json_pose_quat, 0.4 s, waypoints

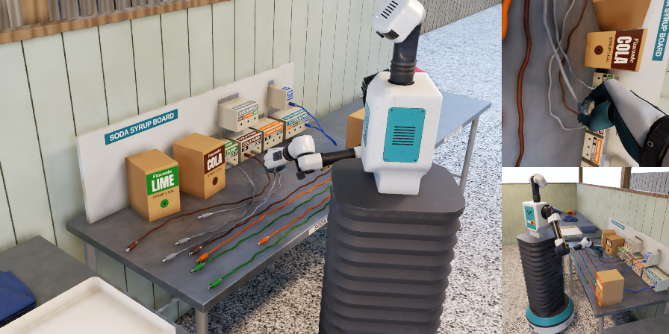R 335 -483 86, 2 -71 -71, 99 11 -9, 3, tips 15 34 124, 17 59 126, 7 45 63, -10 43 56, -22 42 51. Base. Camera 274 1458 1053, 7 -89 -44, -100 -8 1
{"arm": {"position": [0.335, -0.483, 0.086], "rotation": [0.258, 0.602, 0.700, -0.283], "gripper": 0.003, "thumb": [0.015, 0.034, 0.124], "index": [0.017, 0.059, 0.126], "middle": [0.007, 0.045, 0.063], "ring": [-0.010, 0.043, 0.056], "little": [-0.022, 0.042, 0.051]}, "base": [0.000, 0.000, 0.000]}

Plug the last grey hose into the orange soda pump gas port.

{"arm": {"position": [0.351, -0.492, 0.102], "rotation": [0.277, 0.511, 0.770, -0.265], "gripper": 0.000, "thumb": [0.016, 0.047, 0.120], "index": [0.019, 0.044, 0.121], "middle": [0.007, 0.045, 0.062], "ring": [-0.010, 0.044, 0.055], "little": [-0.021, 0.042, 0.051]}}
